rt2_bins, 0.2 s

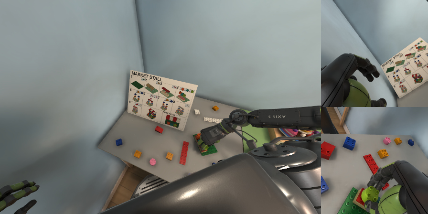R 204 -318 64, -3 1 -100, 7 100 0, 23, tips 15 28 124, 25 66 125, 6 66 125, -10 43 56, -22 42 51. L 197 302 271, 55 -54 -64, -45 46 -77, 42, tips 15 -18 124, 24 -76 126, 6 -75 125, -10 -40 66, -21 -39 59. Base. Head -19 51. Camera 91 -25 637, 60 -21 -77, -32 -95 0

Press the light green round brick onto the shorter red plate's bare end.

0 127 127 126 128 128 128 235 128 128 128 128 128 128 128 128 128 128 128 128 128 128 128 128 128 128 128 128 128 142 128 128 128 128 128 128 128 128 128 128 128 128 128 128 128 128 128 128 128 128
